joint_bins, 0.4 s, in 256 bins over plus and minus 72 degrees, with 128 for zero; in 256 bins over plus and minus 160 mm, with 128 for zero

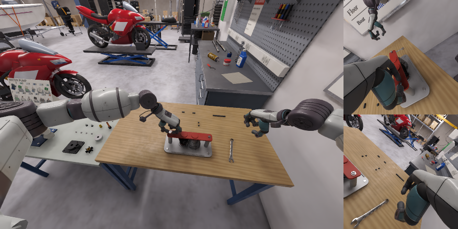R joints 74 81 -70 123 60 -52 34, 593 -364 179, 0 -1 -100, 96 26 0, 13, tips 24 34 133, 26 82 136, 8 54 93. L joints 85 50 -85 112 93 -53 -35, 570 69 114, 1 1 -100, -1 100 1, 5, tips 24 -40 133, 27 -77 136, 9 -54 92. Torso joints 530. Base. Camera 157 10 670, 71 9 -70, 12 -99 0

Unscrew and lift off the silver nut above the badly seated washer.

128 128 128 128 128 128 128 29 128 128 128 128 128 128 128 128 128 125 111 136 108 149 81 56 12 128 128 128 128 128 128 128 128 128 128 128 128 128
